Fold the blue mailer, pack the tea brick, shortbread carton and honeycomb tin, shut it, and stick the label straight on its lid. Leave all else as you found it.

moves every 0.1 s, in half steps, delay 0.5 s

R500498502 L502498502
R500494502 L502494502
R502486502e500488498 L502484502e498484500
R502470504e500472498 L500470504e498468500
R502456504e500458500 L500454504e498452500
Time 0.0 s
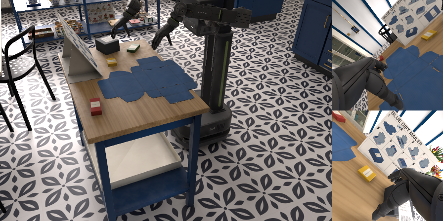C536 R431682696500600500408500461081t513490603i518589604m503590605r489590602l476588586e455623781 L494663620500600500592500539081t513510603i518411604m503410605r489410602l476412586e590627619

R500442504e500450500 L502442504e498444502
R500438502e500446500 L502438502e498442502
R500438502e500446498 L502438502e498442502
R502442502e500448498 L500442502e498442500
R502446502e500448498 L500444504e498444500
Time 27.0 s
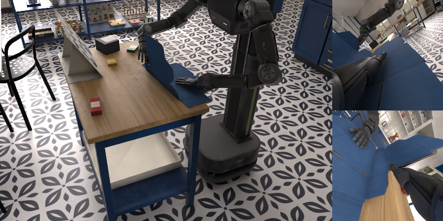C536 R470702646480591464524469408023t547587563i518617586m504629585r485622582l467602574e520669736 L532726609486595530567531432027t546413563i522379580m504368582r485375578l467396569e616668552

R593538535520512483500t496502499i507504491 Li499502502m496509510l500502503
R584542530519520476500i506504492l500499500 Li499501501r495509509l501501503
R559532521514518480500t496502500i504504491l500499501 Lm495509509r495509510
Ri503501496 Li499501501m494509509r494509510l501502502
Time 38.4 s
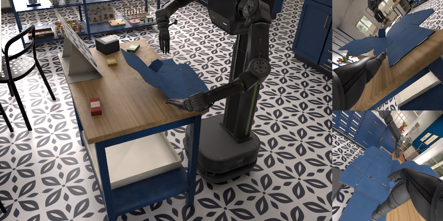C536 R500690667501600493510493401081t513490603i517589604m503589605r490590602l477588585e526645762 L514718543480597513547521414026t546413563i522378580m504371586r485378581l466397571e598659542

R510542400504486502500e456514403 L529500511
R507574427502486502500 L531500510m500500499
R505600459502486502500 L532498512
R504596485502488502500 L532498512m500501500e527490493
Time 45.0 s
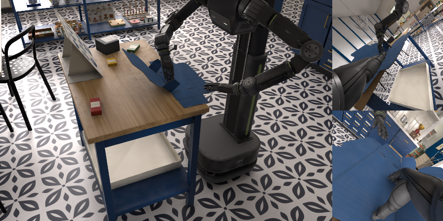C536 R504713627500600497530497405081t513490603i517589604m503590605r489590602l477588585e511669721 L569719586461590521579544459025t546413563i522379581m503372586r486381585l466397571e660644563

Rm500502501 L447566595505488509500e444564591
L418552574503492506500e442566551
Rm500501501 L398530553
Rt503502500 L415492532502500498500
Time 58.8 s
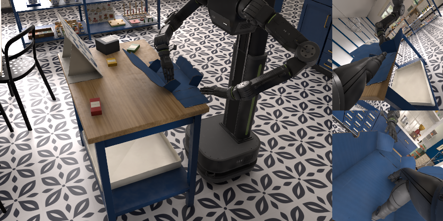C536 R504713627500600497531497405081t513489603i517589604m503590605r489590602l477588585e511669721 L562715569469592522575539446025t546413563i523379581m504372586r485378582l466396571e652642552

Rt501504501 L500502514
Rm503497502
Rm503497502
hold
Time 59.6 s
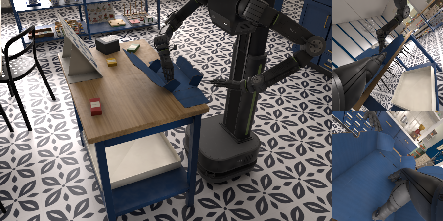C536 R503713627500600497531497405081t513490603i517589604m503591605r489590602l477588585e511669721 L575718592454587520579550464025t546413563i523379581m504372586r485378582l466396571e669647582

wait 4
Rm504495502
hold
Rm504495501
hold
hold
hold
Rm503495502
hold
Rm503494503
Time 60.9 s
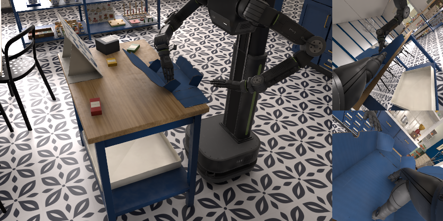C536 R503713627500600497531497405081t513491603i517589604m503590605r490590602l477588585e511669721 L575718592454587520579550464025t546413563i523379581m504372586r485378582l466396571e669647582

Rt500503501
hold
hold
Rt499503500
Rm503494503
hold
Rt499504501
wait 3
L487508530502492502500
L477516559503486506500
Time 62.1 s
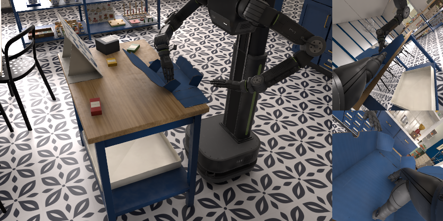C536 R503713627500600497531497405081t513491603i517589604m503590605r489590602l477588585e511669721 L575718592454587521579550464025t546413563i523379581m504372586r485378582l466396571e669647582

Rm503494502 L465518581503482508500
L460514585503480508500e491540578
L449500579503482508500
L442484567503486506500
Rt500503501 L428472539
Rm503493502 L425468511
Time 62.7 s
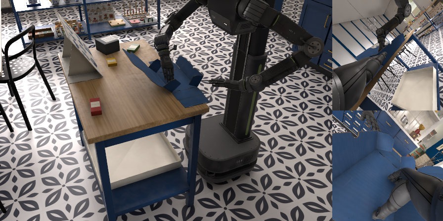C536 R504713627500600497531497405081t513491603i517589604m503590605r489590602l477588585e511669721 L572720598452586519579552468025t546413563i523379581m504372586r485378582l466396571e669649586

L443476495
Rt500502500 Lr499499499
L494496499
L506502503
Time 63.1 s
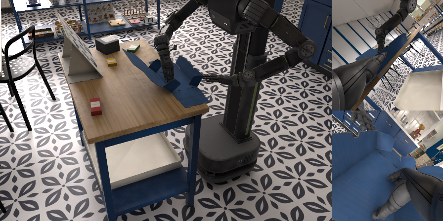C536 R504713627500600497531497405081t513492603i517589604m503590605r489590602l477588585e511669721 L563720611447583515580555477025t546413563i523379581m504372586r486378582l466396571e667656597

Rt501503501 L513506505r496498498
Rt501502500 L519508504r497499498
L521508506r497498498
L521508506
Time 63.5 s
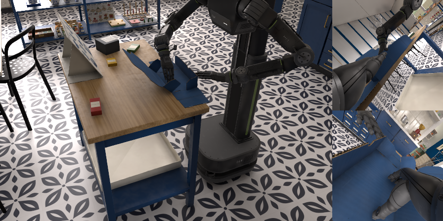C536 R504713626500600497531497405081t513491603i517589604m503589605r489590602l477588585e511669721 L555716611446583515580556477025t546413563i523379581m504372586r488380584l466396571e662660586

L519508506r499498497
L522508501500498500500r501498497
L543514475500496502500e521480556
L566520446501494506500r501499498e524472570
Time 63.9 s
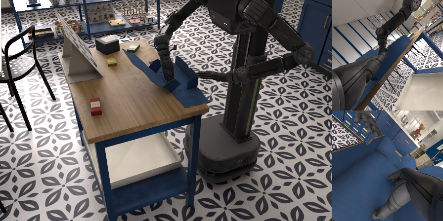C536 R503713627500600497531498405081t513491603i517589604m503590605r490590602l477588585e511669721 L557717612446583515580556477025t546413563i523379581m504372586r485378582l466396571e663659590

L571532417503490508500
L561542400503488510500r500499498
R504520502506498499500 L545554390501484512500
L531564388501484512500e467548508
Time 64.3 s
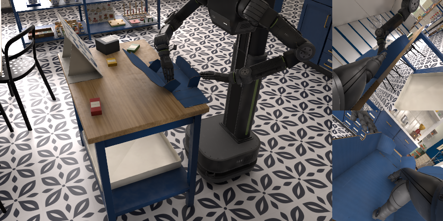C536 R503713627500600497531498405081t513492603i517589604m503590605r489590602l477588585e511669721 L561718612446583515580556478025t546413563i523379581m504372586r484379583l466396571e666658596

L511570390501484510500e456560483
L492568398500488504500
Rm504493502 L472550421
L460526448
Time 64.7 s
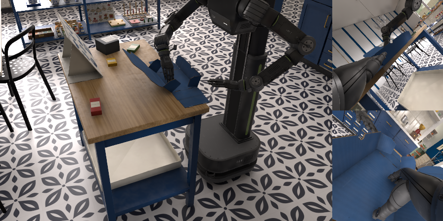C536 R503713627500600497531498405081t513492603i517589604m503590605r489590602l477588585e511669721 L572723599441580513578560482025t546413563i523379581m504372586r485380584l466396571e668655606

L452510468
L451496476
L460464473497510492500e503488437
L468430470497524488500e522454395
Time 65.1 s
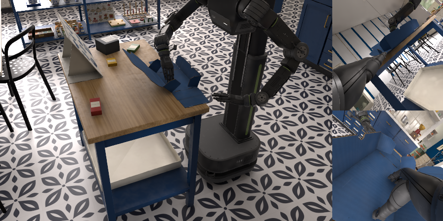C536 R503713627500600497531497405081t513491602i517589604m503590605r489590602l477588585e511669721 L574735581436576509576565489025t546413563i523379581m504372586r485380584l466396571e661664605

L470412471496536484500e520434363
L467410476496542484500m500499499
L462414482496546484500i500502502
Rm503493503 L454418489494548487500i499502502
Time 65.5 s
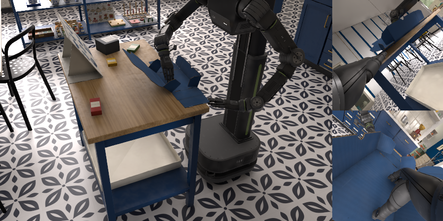C536 R503713626500600497531497405081t513491602i517589604m504590605r489590602l477588585e511669721 L566736575437577509576564489025t546413563i523379581m504372586r485380584l466396571e656670600

L448420500495548489500i500498497
Rt499503501 L441424513495548491500i500497495e433444379
L437430526493548491500i500497496e418446387
R505520505m503494502 L434436538491546489500e407454400
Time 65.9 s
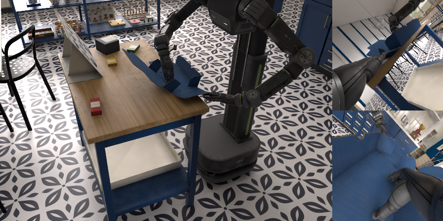C536 R503713626500600497531497405081t513491602i517589604m504589605r489590602l477588585e511669721 L561722570447583518578556472024t546413563i523380583m504371586r485380584l466396571e659661580

L431442549488544485500i500499500m500499499
Rm503495502 L434450554484540486500i501500500
L452464540487528490500i500500501
Lm500499498
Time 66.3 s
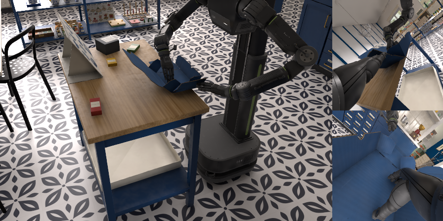C536 R503713626500600497531497405081t513491602i517589604m504589605r489590602l477588585e511669721 L553709571460587529570550449024t546413563i522381582m504372586r485380584l466396571e651650557

hold
Rm503495502 L500498500i500500499
L514504478500498500500
L527512454500494500500
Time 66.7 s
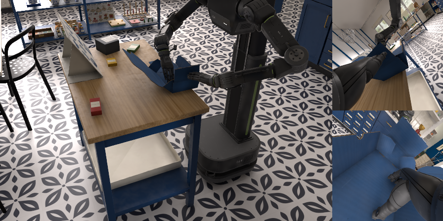C536 R504713626500600497531497405081t513491603i517589604m504589605r489590602l477588585e511669721 L542700579474592530558540429025t546413563i523379581m504371586r485380584l466396571e635644541

Rm502496502 L539520439500490500500i500499499m500499499
L542526434500490500500e530468500
L541536437498488498500i500498498
L537542441498488498500i500498498m501500501
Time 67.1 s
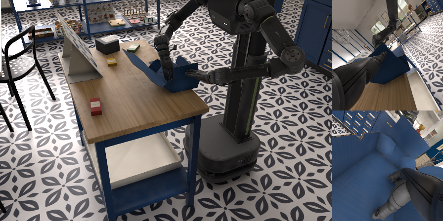C536 R503713626500600497531497405081t513491603i517589604m504589605r489590602l477588585e511669721 L540699580477593529556537426025t546413563i522379582m503371585r485380584l466396571e630644540

L539534439498486496500
Rm503496502 L541516437496484497500m500501501
L539486439496484497500
L534466446496486497500e542470515
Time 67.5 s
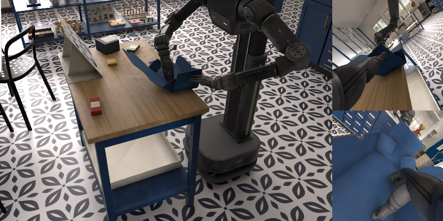C536 R504713626500600497531497405081t513492603i517589604m503589605r489590602l477588585e511669721 L546702570475593529560538429025t546413563i522379582m503370584r485380584l466396571e635640540

L522468465i500501500e534484516
L512482480498494498500
Rm503497502 Li500501501
hold
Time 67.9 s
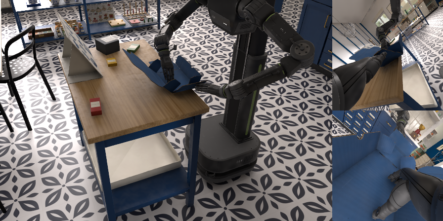C536 R504713626500600497531497405081t513492603i517589604m503589605r489590602l477588585e511669721 L553707559474593525566536434026t546413563i522378580m504371586r485380584l466396571e640638541

hold
hold
hold
hold
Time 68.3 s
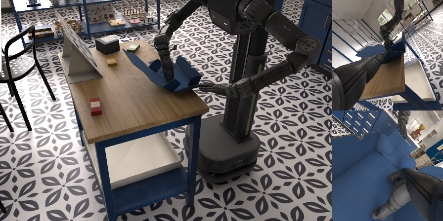C536 R504713626500600497531497405081t513492603i517589604m503589605r489590602l477588585e511669721 L557702554474594523570535438025t546413563i522379580m504371585r485380584l466396571e645635544

L498498504
hold
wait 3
Lt503501500r500499498
Lt518515506i499503503m500502502
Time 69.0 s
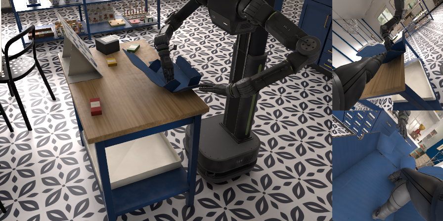C536 R504713626500600497531497405081t513492603i517589604m503589605r489590602l477588585e511669721 L557702553474594522570534438025t546413563i522379581m504371585r485380584l466396571e645635544

Rm503498502 Lt525542520i497506506m500508505r502502501l501500499
Lt511571531i496508506m500512505r503505502l504500500
Lt475588529i497508506m500512503r504506502l506499499
Lt447582511i498505503m500510500r503507501l506498498
Lt450553497m500506500r501503499
Lt471527491
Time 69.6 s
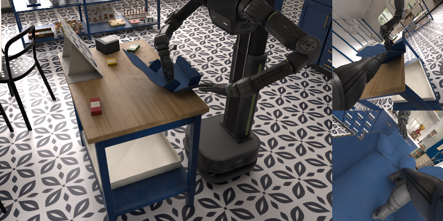C536 R504713626500600497531497405081t513492603i517589604m503589605r489590602l477588585e511669721 L557702554474594522570534438027t551415564i522380582m504371586r485381585l466396571e645635544

Lt488511493r500500499l501499499
Lt499505496
Lt497502497
Lt496500499
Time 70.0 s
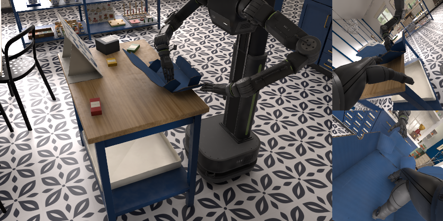C536 R504713626500600497531497405081t513492603i517589604m503590605r489590602l477588585e511669721 L557702554474594522570534438081t544504599i518389589m504386591r489388588l472396572e645635544

hold
Rm504498501 Lt499500500
Lt501500499
hold
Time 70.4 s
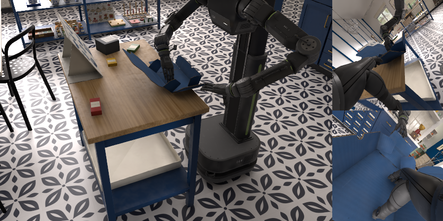C536 R504713626500600497531497405081t513492603i517589604m503590605r489590602l477588585e511669721 L557702554474594522570534438081t515531590i518390590m504389591r489389588l474395569e645635544

hold
hold
Rm503498502
hold
hold
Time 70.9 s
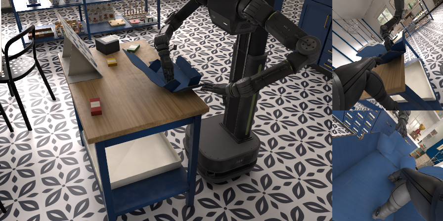C536 R504713626500600497531498405081t513492603i517589604m503590605r489590602l477588585e511669721 L557702554474594522570534438081t512531589i518390590m504389591r489389587l474394569e645635544

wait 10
R504516503 L500498500
R504506503e501490494 L500486500e498486498
R504488503e501472494 L500468502e498468498
R504466503m503498502e499456494 L500450502e500452500
R504444503t500497500e498446496 L502438502e502444500
R502436504t500496500m498501499e496444498 L504436503e502444500
R500442504e498446498 L502442504e500446500
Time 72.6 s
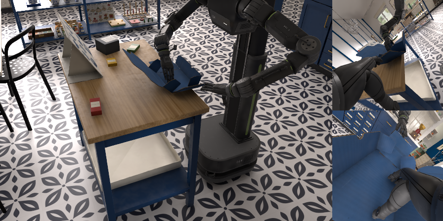C536 R503713626500600498531498405081t513492603i517589604m504590605r489590602l477588585e511669721 L557702554474594522570534438081t512531588i518390590m504389591r489389587l474394569e645635544

R500450502m497501498e500448498 L500450502e498450498
R500460502e504452498 L500460502e494454497
Re504468498
Rm500501500
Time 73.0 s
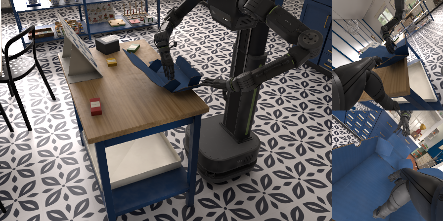C536 R504707627500600500532500405081t512492603i517589604m506588607r489590602l477588585e511663720 L557693553474594522570534438081t512531588i518390590m504389591r489389587l474394569e646628544

hold
hold
L500500502502500498500
L496508502513496492500
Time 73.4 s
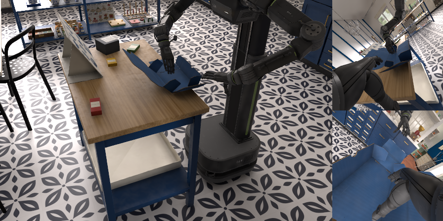C536 R504699627500600500532500405081t512490603i517589604m503589605r489590602l477588585e511654720 L557685553474594522570534438081t512531588i518390590m504389591r489389587l474394569e646619544

R500496502t500502501i500497501m500497500r500497500l500498501 L490516503524490485500
R500484500501496494500t500508501i500492501m500491500r500491500l500494503 L486520502532486480500
R498470500505490487500t500512501i500488501m500488500r500488500l500491504 L484522502533486476500
R493462505506486483500t500512501i500488500m500488500r500488500 L486524504535486476500
R487460510506486481500i500489500m500488500r500488500l500494503 L487524508535486476500
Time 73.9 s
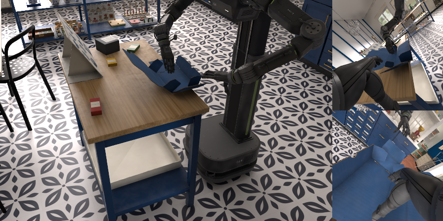C536 R504698627500600500532500405081t512490603i517589604m503590605r489590602l477588585e511652720 L557685554474594523570534438081t512531588i518390590m504389591r489389587l474394569e645617544

R480466517508486481500i500489500m500488500r500488500l500492502e468472488 L487524512535484476500
R474472521508486481500t500502499i500488500m500488500r500488500l500487502e463462490 L488524514535486476500
R467480526508486481500t500502498i500490500m500489500r500493500l500486501e461458493 L488522516535486476500
R465486528508486481500t500506499i500495500m500495500r500495500l500495500e463458492 L488522516536486478500
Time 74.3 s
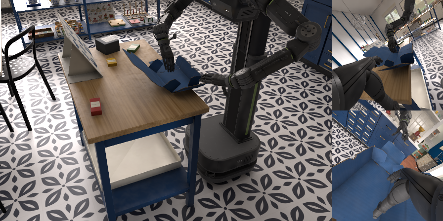C536 R504696627503600501534500406074t512495604i517581606m503582605r490582602l477583588e510652719 L555688554482591537578536448081t512531588i518390590m504389591r489389587l474394569e640619541

R463490529506486481500t500509500i500497500m500497500r500497500l500496500e465460490 L490522517536484478500
R463492531506486481500t500511500m500499500e468462488 L490522517535484476500
R463492531506486481500t500504500i500496500m500497500e470462483 L492522519535484476500
R463494531508486481500t501516497i500490498m500494499e473464479 L490522519535484476500
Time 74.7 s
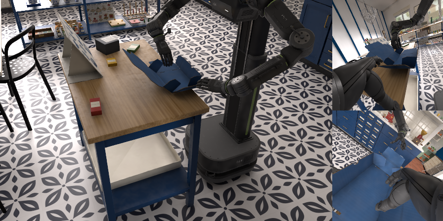C536 R501690629514599506542500409050t513505605i517567605m503568605r490567602l477572592e505647717 L553692556491584554587533463081t512531588i518390590m504389591r489389587l474394569e635626541

R463494529508488481500t500503500i501500500m500499500e475466475 L492522521536486478500
R463494529508486481500i500503500m500502500e474464471 L492522521536486478500
R465494528508486481500e468450466 L492522521535486476500
R467494528506486483500e463436462 L492520519535484476500
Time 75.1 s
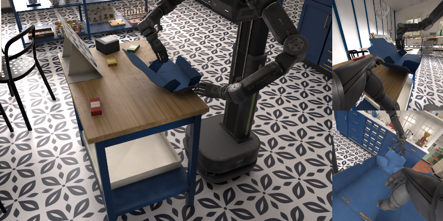C536 R495689633524596512549498413036t513513605i517561605m503561605r490562602l477564592e499640716 L551696559496571571593527477081t512531588i518390590m504389591r489389587l474394569e631634543

R474494521505492489500i500501500e472446471 L494522521535484476500
Re484468482 L494520519534486478500
R495498507 L496516517524490485500
hold
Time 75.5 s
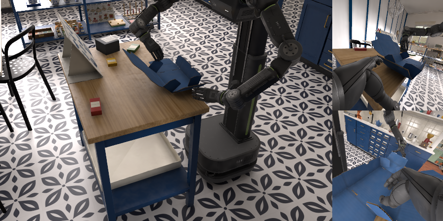C536 R489688638533593518555496417026t513520604i518558605m503559605r490562602l477563592e494634712 L549699562498554584598517491081t512531588i518390590m504389591r489389587l474394569e628640546

hold
L502500502500500498500
L502498502
hold
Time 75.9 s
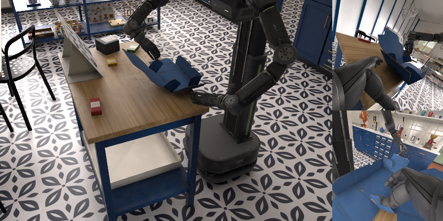C536 R485687642539589523560494420030t513518605i517561605m503561605r490562602l477563592e490626707 L548703566497536593600504502081t512531588i518390590m504389591r489389587l474394569e625645549

hold
R502524502e500504486
R502548502e499504472
R502566502e502510464
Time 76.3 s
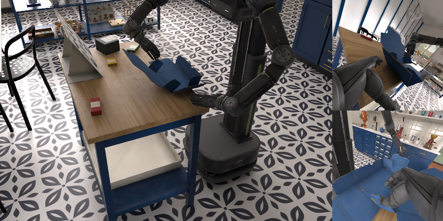C536 R485687642539589523560494420030t513518605i517561605m503561605r490562602l477563592e489625707 L547704567496530595600500504081t512531588i518390590m504389591r489389587l474394569e624646550

R500566502500500500500e506518463
R500546504
R502524504
hold
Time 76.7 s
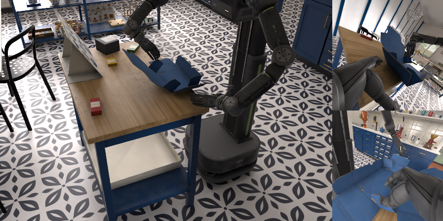C536 R485688642539589523560494420030t513518605i517561605m503561605r490562602l477563592e489625707 L548703567496531595600500504081t512531588i518390590m504389591r489389587l474394569e624646550

Rt500504500i500498500m500498500r500497500l500497500
Rt500506500i500495500m500495500r500495500l500495500
hold
Rt500505500i500495500m500495500r500495500l500495500
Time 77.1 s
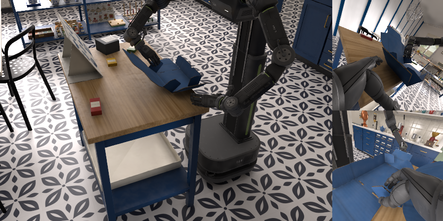C536 R485698642540589523560494420030t513518605i517561605m503561605r490562602l477563592e490628701 L547704567496531595600500504081t512531588i518390590m504389591r489389587l474394569e625646550

Rt500505500i500495500m500495500r500495500l500495500
Rt500505500i500495500m500495500r500495500l500494500
Rt500505500i500495500m500495500r500495500l501494500
Rt500505500i500495500m500495500r500495500l501494500
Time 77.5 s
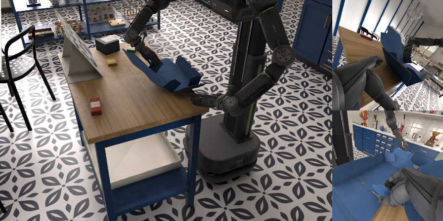C536 R485699642540589523560494420025t513521605i517559605m503559605r490559602l476561592e490628701 L548703567496531595600500504081t512531588i518390590m504389591r489389587l474394569e625646550

Rt500505500i500495500m500495500r500495500l500494500
Rt500505500i500495500m500495500r500495500l500495500
Rt500506500i500494500m500495500r500495500l500495500
Rt500501500i500496500m500495500r500495500
